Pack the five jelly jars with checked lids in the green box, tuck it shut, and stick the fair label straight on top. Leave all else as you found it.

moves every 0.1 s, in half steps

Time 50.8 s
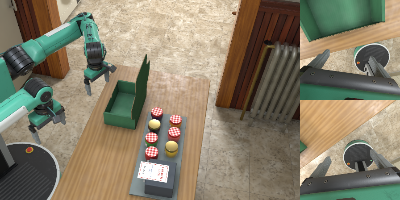C545 R413740439500600500439500421110e347698376 L446762527500600500439500421110e421730614

R496498499 L498498500
B501501503
R498498500 B504504512
B508508525
L500500502 B511512537
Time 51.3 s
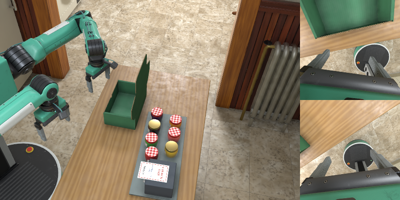C545 R417740443500600500442500419110e353698378 L447762532500600500441500419110e419730618

B514516548
B517520558
B519523566
B521525572
B522526576
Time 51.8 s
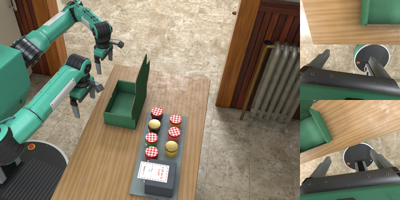C545 R443740477499600500463500407110e392698395 L450762571500600500463500407110e404730645

B522527579
B522527579
B522526576
B521524572
B519522566
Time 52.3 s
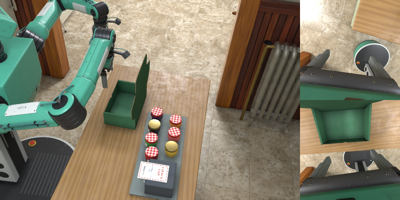C545 R461740522499600500490500400110e435698429 L442762614500600500490500400110e377730672

B517520558
B514516548
B511512537
B507508525
B504504513
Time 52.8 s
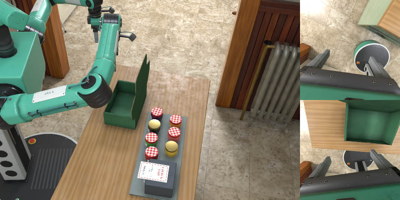C545 R465740546500600499505499400110e455698454 L433762634500600500504500400110e359730684

hold
hold
hold
hold
R510484492500502500500 L516492483493498503500
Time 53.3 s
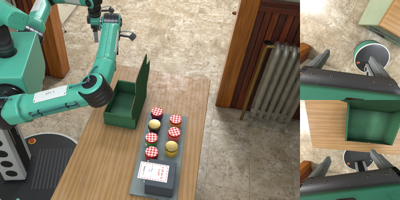C545 R465740546500600500505500400110e456698455 L433762634500600500505500400110e358730685

R525466481500506500500 L535486461485498503500
R542444467500510500500 L560476436476498505500
R554430459500512500492e487470487 L575470421470496507500e582430482
R563422455500512500500e476450486 L585466413465494509500e592432474
R572426455500514498486e477452493 L588468411463496510500
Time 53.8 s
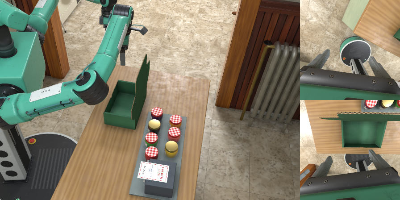C545 R479723537499600500495500400095e453691451 L452755616493597475509475404110e375714681

R580436454500514498500e479460501 L588464411463496508500
R589450452500514500493e483468511 L590464410463494508500
R597468452500514500500e494486519 L591464408463494510500
R599482453500514498496 L590464410463496510495
R588486444500514498500 L590462410463496508500
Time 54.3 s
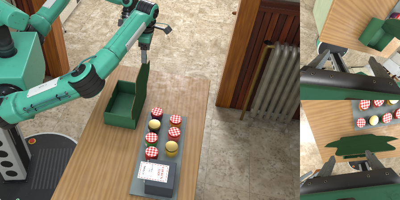C545 R504714525499600500482500402084e450685454 L476747592486582444516447417105e399704670

R569482438498512498500 L590460410463494510492e595520450
R530480441498510498500 L588460409463494510500e597548450
R498482454 L588460411463496510500e601570445
R487488475 L587460413463496510500e598582438
R494494490500502500500 L582464418465496509496e591586432
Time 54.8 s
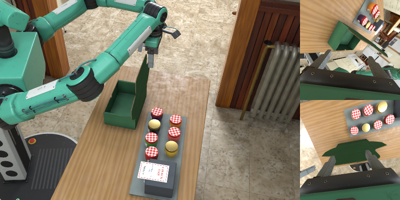C545 R509710514500600500477500403084e449684449 L500736569481558421525425439098e424716656

R498500500 L566472435472496508500e571572438
L545480455480496506500e552552450
L522486476489498502500e529528470
hold
hold
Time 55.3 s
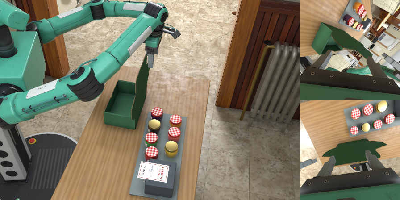C545 R509710514500600500476500403084e449684449 L508733561480547414529419449098e435727646

hold
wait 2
R495498497 L497496497
L495496497
R497496495
hold
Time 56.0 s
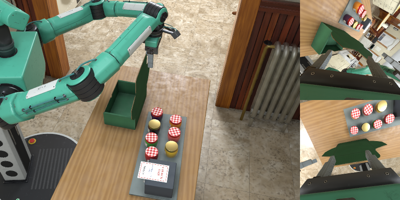C545 R509710514500600500476500403084e449684449 L508733561480547414529419449098e435726646

hold
hold
R504518491500508500500
R514540483500516500500
R529566474500526500500
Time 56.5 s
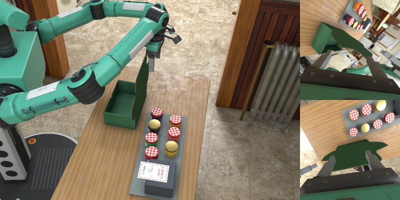C545 R512716512500600500468500405084e450686447 L508733561480547414529419449098e435726646

R538584468500534500500
R543596463500540500500
R546600461500540498500
R543600463500540498500
R544600461500540500500
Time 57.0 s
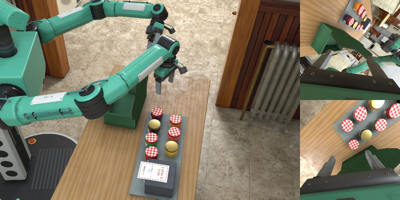C545 R524742502500600500437499423084e454698441 L508733561480547414529419449098e435726646

R544600461500540500500e515546499
R546600461500540498500e514548501
R543594463500540498500
R540588466500538498500
R530570474500528500500
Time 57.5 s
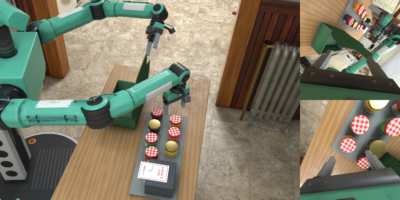C545 R535765494500600500415500447084e458710441 L508733561480547414529419449098e435727646

R520548482500518500500
R508522490500510498500
hold
hold
R498498500
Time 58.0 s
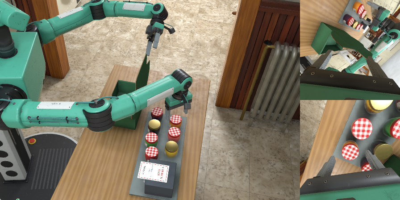C545 R538772491500600500411500455084e459714441 L508733561480547414529419449098e435727646

R498502500
R498514498
R497530495
R497546495
R498552498500500500490
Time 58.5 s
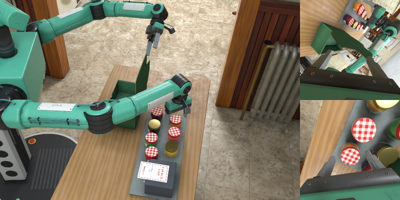C545 R538780491500600500411500455084e459717440 L508733561480547414529419449098e435727646

R498546500
R498532500
R496516499
hold
hold
R498498498502500500466
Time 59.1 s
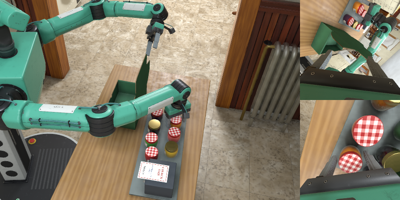C545 R538786491500600500411500455074e460721440 L508733561480547414529419449098e435727646

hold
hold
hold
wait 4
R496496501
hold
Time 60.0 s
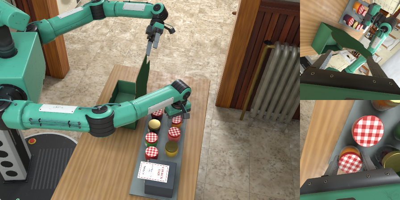C545 R538786491499600500411500455057e460721440 L508733561480547414529419449098e435727646

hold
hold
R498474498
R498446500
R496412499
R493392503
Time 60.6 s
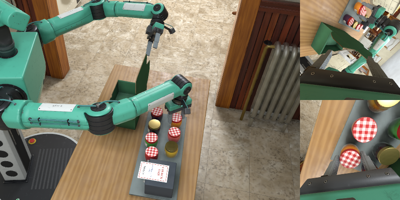C545 R538776491500600500411500455058e459717440 L508733561480547414529419449098e435727646

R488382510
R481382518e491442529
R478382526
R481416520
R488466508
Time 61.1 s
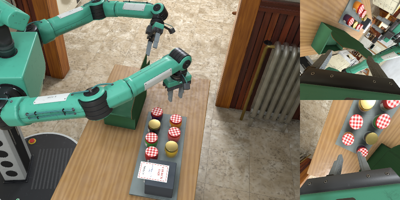C545 R534747496500600500411500455040e456702444 L508733561480547414529419449098e435727646

hold
hold
R501512496
R502530492500500500520
R507556487
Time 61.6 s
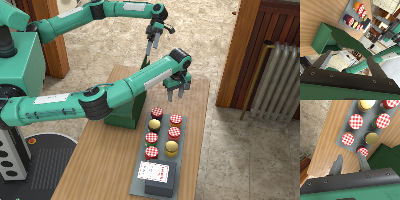C545 R534749496499600500411500455041e457704444 L508733561480547414529419449098e435727646

R511574486500500498533
R512584484
R510580484500500500503
R507562487
R504540491
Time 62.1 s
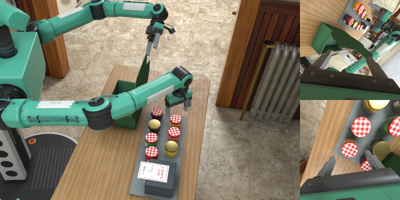C545 R537769492499600500411500455084e459714442 L508733561480547414529419449098e435727646

R501518496
hold
R498498500
hold
R498500498
R498512500
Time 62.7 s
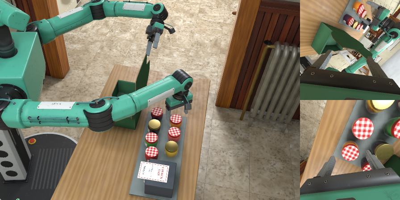C545 R538773492500600500411500455084e459715441 L508733561480547414529419449098e435727646

R498528500
R498546500
R498552498500500498490
R498546498
R498530498
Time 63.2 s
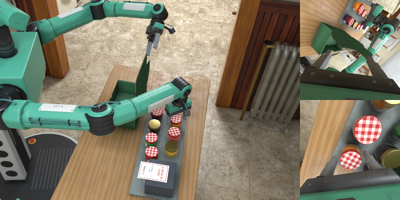C545 R538784491500600500411500455074e460720441 L508733561480547414529419449098e435727646

R496516499
hold
hold
R498496500500500500466
hold
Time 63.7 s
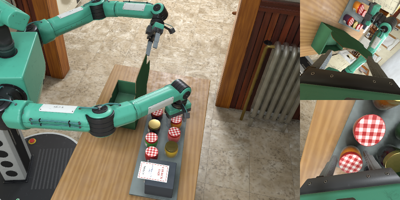C545 R538786492500600500411500455069e460722441 L508733561480547414529419449098e435727646

hold
hold
hold
hold
R496476499
R496448499
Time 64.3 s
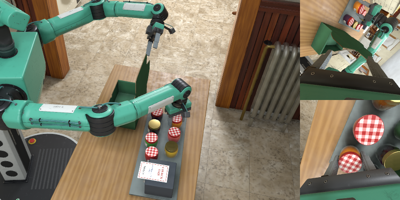C545 R538783492500600500411500455057e460721441 L508733561480547414529419449098e435727646

R496412499
R494390501e496450520
R490378508e492442525
R482378516
R474380525
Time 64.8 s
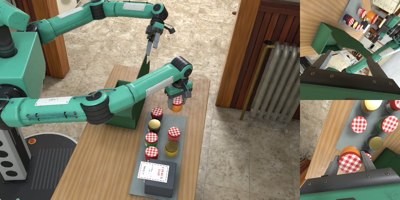C545 R536754494500600500411500455057e458707443 L508733561480547414529419449098e435727646

R471382528
R471384530
R468384532
R464386531
R456390533
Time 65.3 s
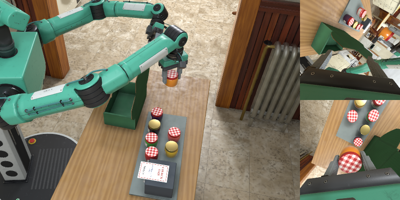C545 R528724503500600500411500455057e454693450 L508733561480547414529419449098e435727646

R439402535
R419420539e475452503
R403446540e474458480
R391470539e477468466
R384488540
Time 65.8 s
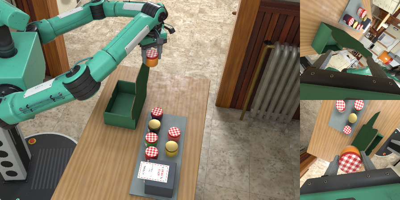C545 R505709514501600500411501455057e447681447 L508733561480547414529419449098e435727646

R383498539
R384508540
R388522540
R407550540e498500491
R430578539e508512500
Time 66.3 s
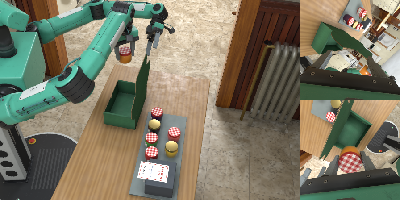C545 R478716525501600500411501455057e443677440 L508733561480547414529419449098e435727646

R461602534e523530507
R489616528e532544511
R505620524e535552516
R507618522e533552518
R507614522
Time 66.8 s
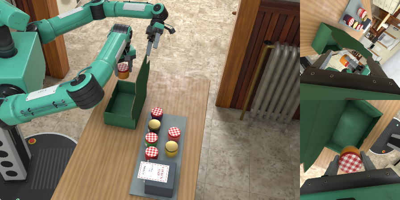C545 R476747533500600500411500455057e450687443 L508733561480547414529419449098e435727646

R506606520
R505584515
R502556509
R499526504
hold
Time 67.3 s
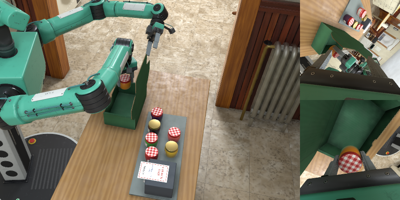C545 R478764536500600500411500455057e455696447 L508733561480547414529419449098e435727646

hold
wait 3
R498496498
R501496496
hold
hold
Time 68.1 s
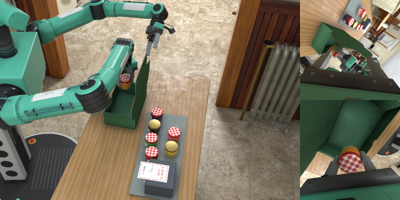C545 R478764536500600500411500455057e455696447 L508733561480547414529419449098e435727646

hold
R497516497
R497540497
R497564495e511528505
R498576498
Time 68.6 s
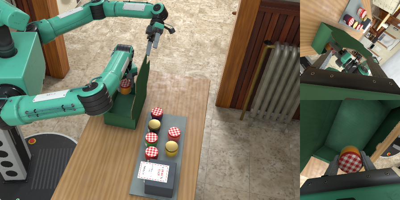C545 R478774535500600500411500455057e456700447 L508733561480547414529419449098e435727646

R498572498
R497562497
R497544497
R496528499500500500510
R498512500500500500509
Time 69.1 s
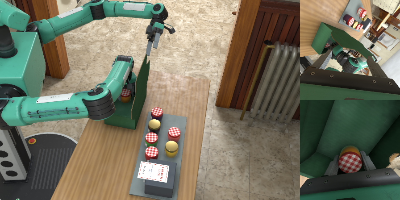C545 R478788536500600500411500455066e458707448 L508733561480547414529419449098e435727646

hold
R498498498
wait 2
R498474498
R498446498
R498412498
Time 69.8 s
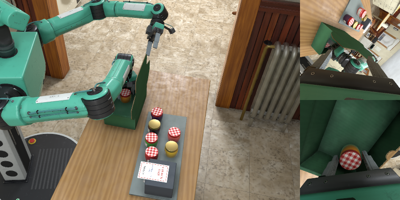C545 R478783535500600500411500455066e458705447 L508733561480547414529419449098e435727646

R499390496500502500500e481448492
R502378490502506500500e476444486
R506374483504508501500e475448482
R509374477503508503500
R509376477503508503503
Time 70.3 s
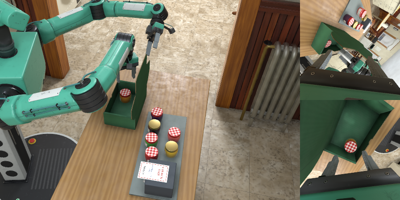C545 R479751533499600502409500459066e452691443 L508733561480547414529419449098e435727646

R507376477504508501500
R510376476504508501504e475458492
R516378475504508501500e476458499
R525384471504508501507
R549400466504508501500
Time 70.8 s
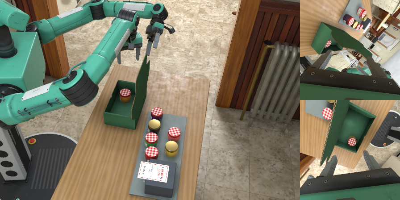C545 R484719526498600506406500466073e445680440 L508733561480547414529419449098e435727646

R575420459504508501500
R596452454503508503500
R609484453502508500504
R607524454502508500500
R592556457504508501500
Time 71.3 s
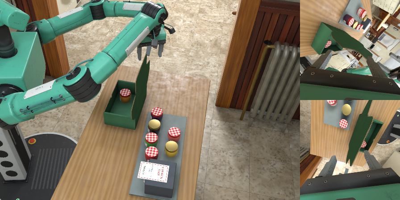C545 R506708516497600509404500472077e448683447 L508733561480547414529419449098e435727646

R562588461504510499500e524548485
R534610467504510499505e519548461
R510620474504508499500
R499622479504508499500
R494624482504508499500
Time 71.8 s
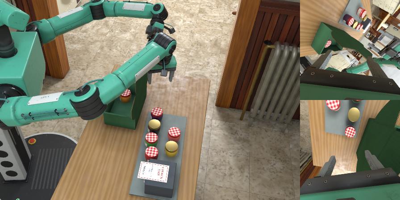C545 R517738508497599513402500481082e452696436 L508733561480547414529419449098e435727646

R494622482504508501500
R494620482504508501500
R494612482504506501500e506550473
R495588487504506501500
R496560491
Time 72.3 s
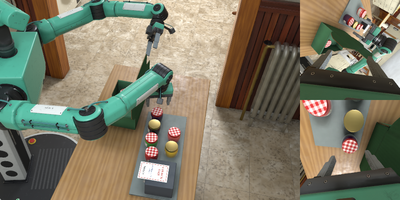C545 R516768504498599517401500487082e454709426 L508733561480547414529419449098e435727646

R497530495
hold
hold
hold
R498514498
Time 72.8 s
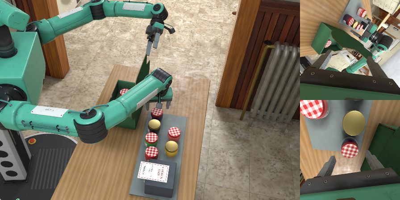C545 R516772503498598517401500488082e454711426 L508733561480547414529419449098e435727646

R500532498500502498500
R500548498
R498552500500500500492
R498544500
R498532500
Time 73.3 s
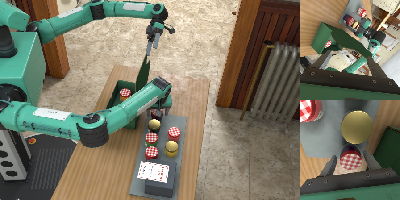C545 R517784503498599517401500488074e455717425 L508733561480547414529419449098e435727646

R498514500
R496504499
hold
R498498498500500500466
hold
